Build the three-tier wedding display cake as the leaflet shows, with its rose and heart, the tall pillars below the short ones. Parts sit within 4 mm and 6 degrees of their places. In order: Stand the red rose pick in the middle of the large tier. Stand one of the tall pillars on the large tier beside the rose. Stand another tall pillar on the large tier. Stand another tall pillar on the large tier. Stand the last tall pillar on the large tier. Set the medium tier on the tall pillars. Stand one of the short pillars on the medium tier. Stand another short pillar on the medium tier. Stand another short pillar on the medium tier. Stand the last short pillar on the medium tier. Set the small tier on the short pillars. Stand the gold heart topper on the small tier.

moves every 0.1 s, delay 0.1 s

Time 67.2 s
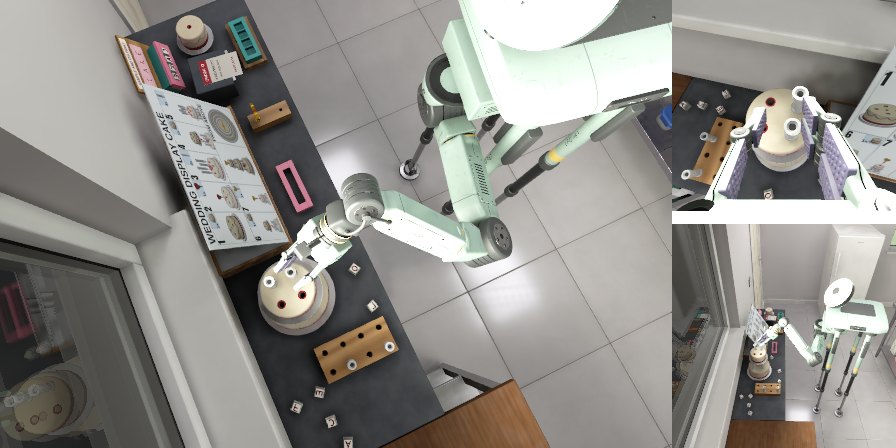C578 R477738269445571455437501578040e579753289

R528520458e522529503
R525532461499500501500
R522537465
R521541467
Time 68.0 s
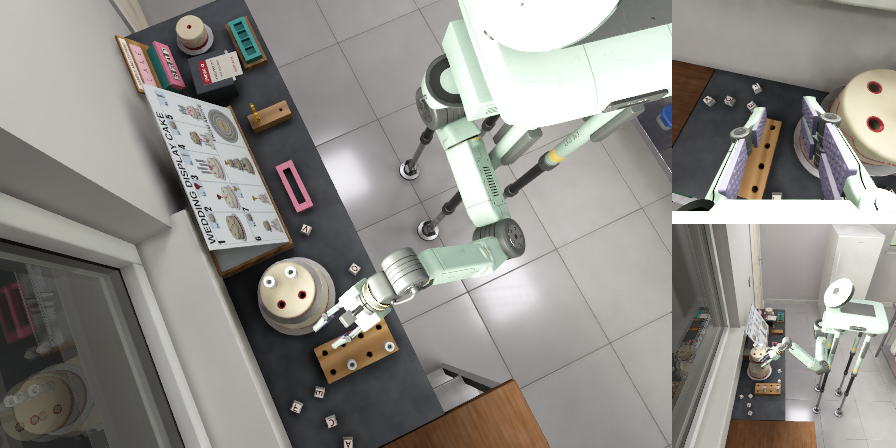C578 R496760240444569455437500578040e594776294

R518546471499500500500
R518545472
R517543474
R514537478500499501500
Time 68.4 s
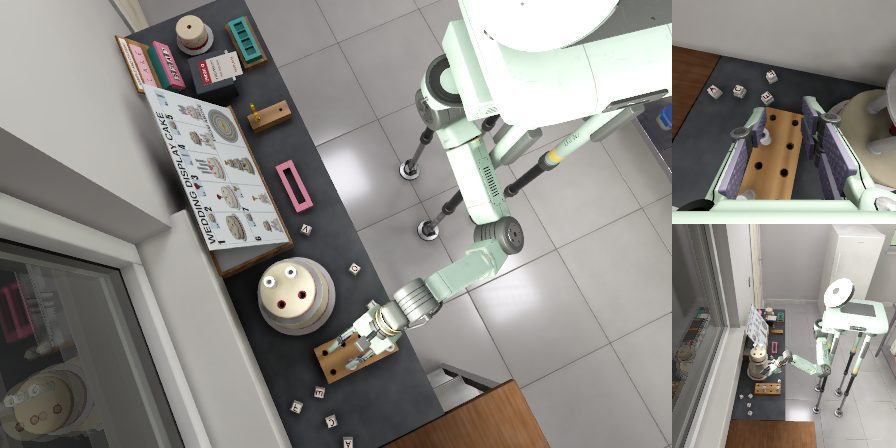C578 R503780228443569455438500578040e599788299

R510527485
R505512493
hold
hold
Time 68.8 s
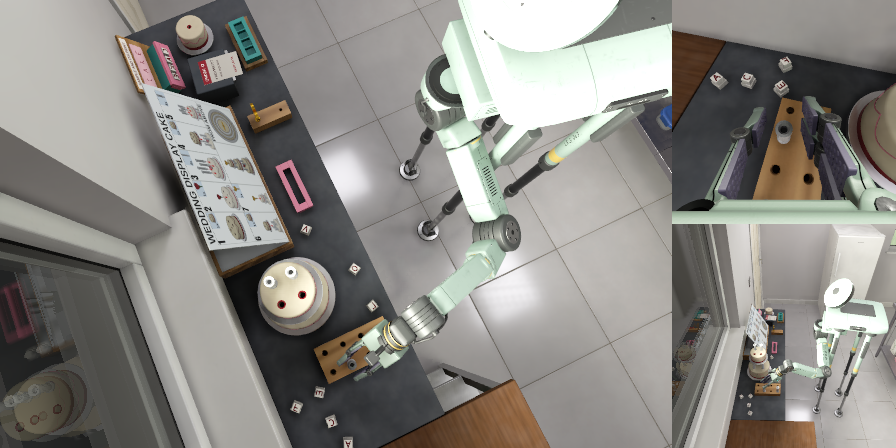C578 R508791221443568454437499578040e600795302

hold
hold
R499513500
R499525500
R500529501
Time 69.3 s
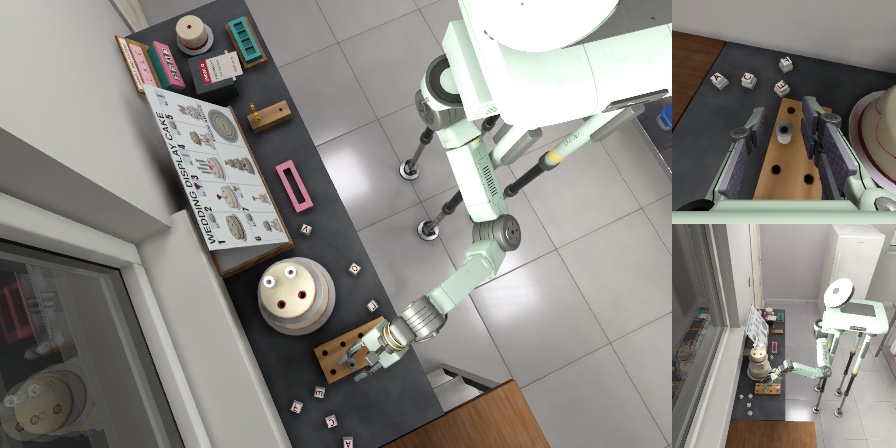C578 R508792221443568454437500578040e600796302

R500523501
R500513500
R500505500
hold
